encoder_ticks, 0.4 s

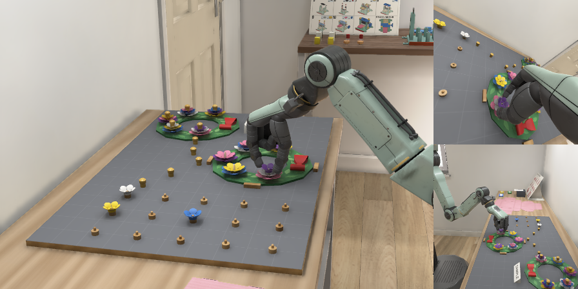R joints 27 17 115 -4 -93 5, 588 -254 54, 3 -2 -100, 84 -55 4, 17, tips 19 29 148, 21 77 151, 8 53 88, -13 48 79. Torso joints 544. Camera 461 947 550, 18 -92 -35, -98 -18 -3
2356,2241,3354,2004,993,2100,17,19,29,148,21,77,151,8,53,88,-13,48,79,544

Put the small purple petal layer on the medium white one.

2352,2254,3364,2001,969,2101,20,19,26,148,21,80,151,8,52,88,-13,48,79,544
